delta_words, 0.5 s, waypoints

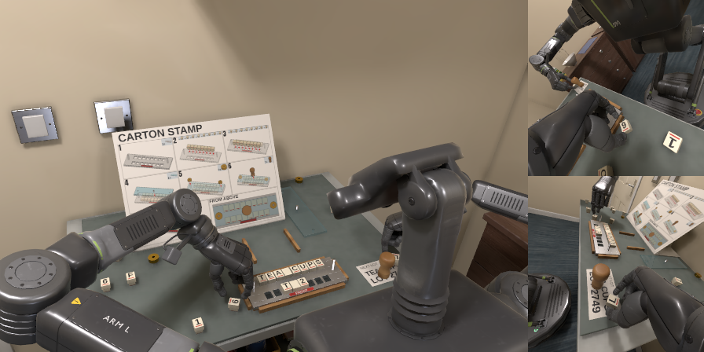R 353 691 775, -9 95 -28, -98 -4 18, 15, tips 15 26 124, 15 68 126, 6 44 74, -10 40 66, -22 39 60. L -40 667 620, 5 100 -1, -99 5 15, 18, tips 15 -24 125, 15 -69 126, 6 -44 74, -10 -40 66, -21 -39 59. Base. Camera 723, 2 52 85, 100 -4 0

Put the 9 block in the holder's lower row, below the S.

R right 0t500500500i500500500m500500500r500500500l500500500 L down 23 near 3 tipaway 0 open 1t500500500i500500500m500500500r500500500l500500500 B500500500
